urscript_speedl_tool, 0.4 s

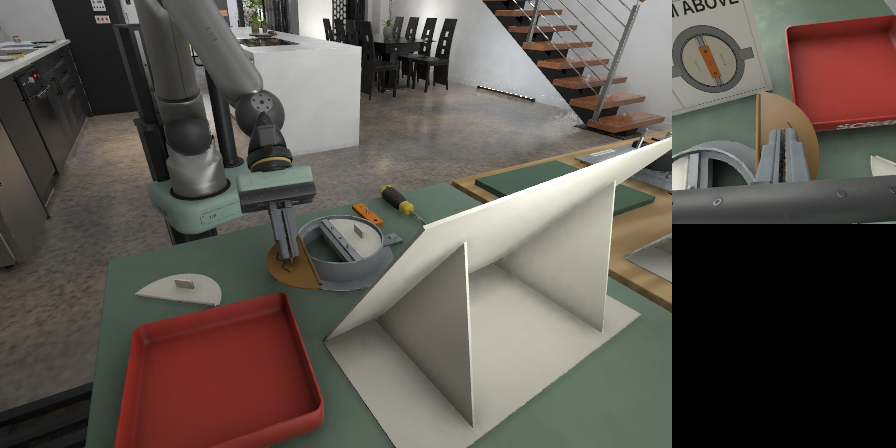R -71 308 426, 22 71 -67, -95 0 -32, 3. Base. Camera 388, 0 52 85, 100 1 0

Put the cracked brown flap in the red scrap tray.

speedl(in_tool([0.128, 0.190, 0.127, -0.24, 0.00, 0.25]), a=5)
rq_move(255)
set_base([0.000, 0.000, 0.000])
